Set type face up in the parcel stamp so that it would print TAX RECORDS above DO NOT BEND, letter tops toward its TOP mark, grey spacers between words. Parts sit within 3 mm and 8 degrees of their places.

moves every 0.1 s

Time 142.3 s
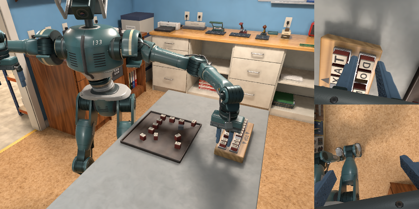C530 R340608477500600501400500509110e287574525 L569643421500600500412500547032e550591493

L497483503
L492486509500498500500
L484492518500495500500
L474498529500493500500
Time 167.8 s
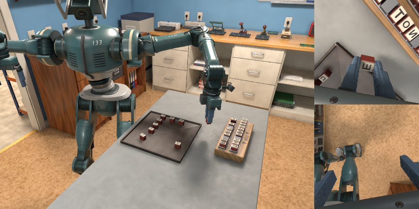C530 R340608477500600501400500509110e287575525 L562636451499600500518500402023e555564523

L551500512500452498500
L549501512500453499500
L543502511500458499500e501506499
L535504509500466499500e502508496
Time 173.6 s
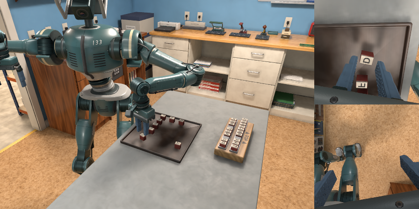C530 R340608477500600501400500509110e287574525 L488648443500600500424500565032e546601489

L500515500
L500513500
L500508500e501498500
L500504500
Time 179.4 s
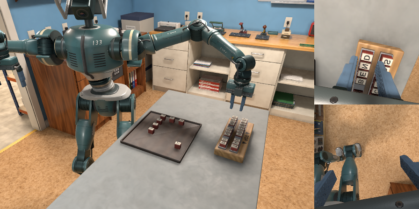C530 R340608477500600501400500509110e287574525 L595631470500600500588500453032e553557529

L506452540500500500540
L506457543500500501538e486480531
L505468534
L503484522
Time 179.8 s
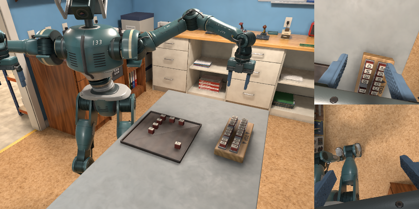C530 R340608477500600501400500508110e287574525 L597613486500600500588500453069e547548541

L502496510
hold
hold
hold
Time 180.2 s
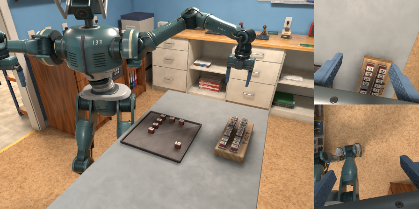C530 R340608477500600501400500509110e287574525 L597612489500600500588500453080e546547542

hold
hold
hold
hold
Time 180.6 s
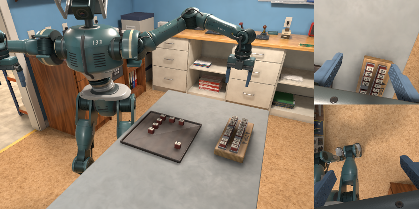C530 R340608477500600501400500509110e287574525 L597612489500600500588500453080e546547542

hold
hold
hold
hold
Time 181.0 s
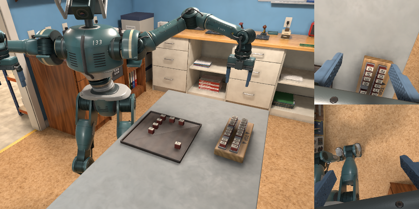C530 R340608477500600501400500509110e287574525 L597612489500600500588500453080e546547542

done
